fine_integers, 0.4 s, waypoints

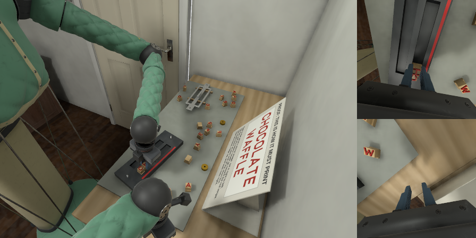R 632 -343 83, 0 0 -100, 66 -75 0, 28. L 551 -92 53, -10 7 -99, 80 -58 -12, 19. Base. Camera 697 -543 709, -3 74 -67, 100 5 1
63223,-34285,8303,-29382,-11036,-23,2795,55127,-9164,5322,-27001,-13789,847,1893,0,0,0

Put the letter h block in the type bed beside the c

63213,-34259,8313,-29387,-11039,-21,2795,54692,-9107,4560,-27921,-14262,30,1292,3,-6,-6
